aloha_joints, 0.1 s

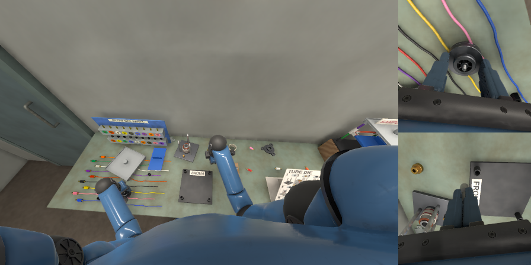R joints -11 -3 120 0 -113 -75, 411 -149 177, 9 2 -100, -99 6 -8, 6. L joints 33 -6 96 0 -85 -3, 366 401 29, 9 5 -99, -51 86 0, 50. Torso joints 785. Base. Camera 102 -14 902, 58 -11 -81, -19 -98 0
[0.578, -0.101, 1.684, 0.006, -1.481, -0.045, 0.53, -0.200, -0.049, 2.100, -0.002, -1.964, -1.310, 0.07, 0.785, 0.000, 0.000, 0.000]

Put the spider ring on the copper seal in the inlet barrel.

[0.578, -0.101, 1.682, 0.007, -1.479, -0.045, 0.29, -0.200, -0.048, 2.100, -0.002, -1.964, -1.310, 0.00, 0.785, 0.000, 0.000, 0.000]
